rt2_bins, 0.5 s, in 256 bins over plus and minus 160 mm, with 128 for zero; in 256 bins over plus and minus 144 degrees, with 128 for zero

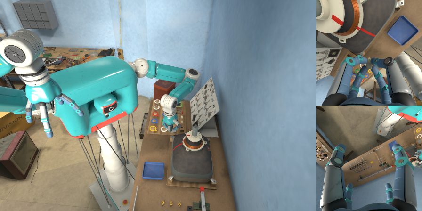R 365 -245 1418, 0 0 -100, 48 88 1, 126, tips 0 -73 123, 72 0 123, 0 72 123, -72 0 123. L 321 280 985, -2 13 -99, 59 -80 -12, 14, tips 0 13 122, 15 0 122, 0 -14 122, -15 0 122. Base. Camera 894 -271 1806, -61 48 -63, 63 78 -1

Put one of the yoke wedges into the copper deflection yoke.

0 128 128 128 128 128 128 0 128 128 128 128 128 128 128 128 128 128 128 128 218 114 129 130 127 142 255 128 128 128 128 128 128 128 128 128 128 128 128 128 128 128
